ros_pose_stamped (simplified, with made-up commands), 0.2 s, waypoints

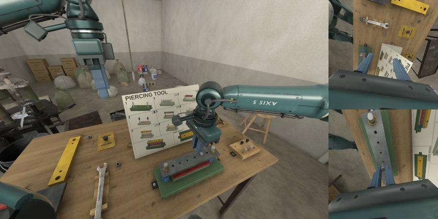R 404 -33 145, 0 0 -100, 82 57 0, 12. L 368 258 358, 1 0 -100, 82 57 0, 58. Base. Camera 116 21 474, 83 20 -53, 23 -97 0
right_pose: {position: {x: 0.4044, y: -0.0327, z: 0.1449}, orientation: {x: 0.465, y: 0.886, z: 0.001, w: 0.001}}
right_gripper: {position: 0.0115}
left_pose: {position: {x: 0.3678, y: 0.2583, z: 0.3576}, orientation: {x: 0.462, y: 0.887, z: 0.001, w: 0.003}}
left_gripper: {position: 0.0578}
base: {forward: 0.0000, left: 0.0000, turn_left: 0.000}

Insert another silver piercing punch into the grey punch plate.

right_pose: {position: {x: 0.4042, y: -0.0317, z: 0.1402}, orientation: {x: 0.465, y: 0.886, z: 0.001, w: 0.001}}
right_gripper: {position: 0.0004}
left_pose: {position: {x: 0.3675, y: 0.2582, z: 0.3578}, orientation: {x: 0.462, y: 0.887, z: 0.001, w: 0.002}}
base: {forward: 0.0001, left: 0.0000, turn_left: 0.000}
